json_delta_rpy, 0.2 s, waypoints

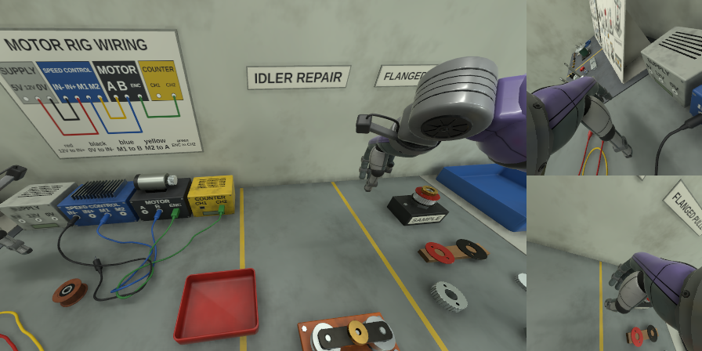R 456 -309 193, 0 0 -100, 87 -50 0, 26, tips 15 26 124, 23 67 125, 6 67 125, -10 40 66. L 496 518 80, 0 0 -100, -8 -100 0, 70, tips 15 12 123, 16 -104 124, 6 -44 77, -10 -40 66. Base. Camera 183 -16 443, 79 -15 -59, -18 -98 0

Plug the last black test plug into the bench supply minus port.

{"right": {"position": {"x": 0.8, "y": 0.6, "z": -0.7}, "rotation": {"roll": 0.0, "pitch": -0.2, "yaw": -0.4}, "thumb": {"thumb_x": 0.0, "thumb_y": 0.4, "thumb_z": -0.1}, "index": {"index_x": 0.0, "index_y": -0.1, "index_z": 0.0}, "middle": {"middle_x": 0.9, "middle_y": 0.5, "middle_z": 0.0}, "ring": {"ring_x": 0.0, "ring_y": -0.2, "ring_z": -0.3}}, "left": {"position": {"x": -1.1, "y": -5.9, "z": 2.0}, "rotation": {"roll": 0.0, "pitch": 0.1, "yaw": 0.2}, "grip": 0.70, "thumb": {"thumb_x": -0.3, "thumb_y": -4.4, "thumb_z": 0.8}, "index": {"index_x": -0.2, "index_y": 2.4, "index_z": 0.2}, "middle": {"middle_x": 0.0, "middle_y": 0.0, "middle_z": -3.0}, "ring": {"ring_x": 0.0, "ring_y": 0.0, "ring_z": 0.1}}, "base": {"forward": 0.1, "left": -0.2, "turn_left": 0.0}}
